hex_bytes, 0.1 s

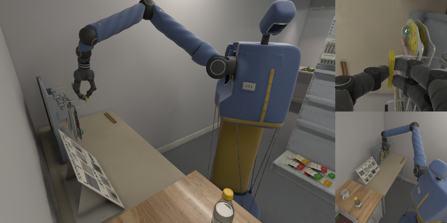R -490 399 1046, -19 97 12, -77 -7 -63, 2, tips 0 -13 177, 15 12 178, -15 11 178. Base. Camera 1582, 1 43 90, 100 -2 0

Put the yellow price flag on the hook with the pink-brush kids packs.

800800800800800800F938007DE80780081E80780081D808800800800
